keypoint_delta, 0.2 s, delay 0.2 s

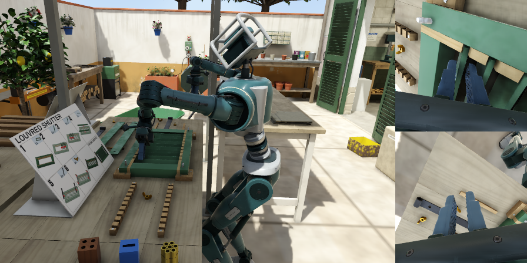R -7 383 1738, 0 100 0, 69 0 -72, 16. L -232 530 1113, -1 77 -64, 2 64 77, 16. Base. Camera 569, 1 34 94, 100 -3 0

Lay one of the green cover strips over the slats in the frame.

L499497503501500499501500499 B500500500
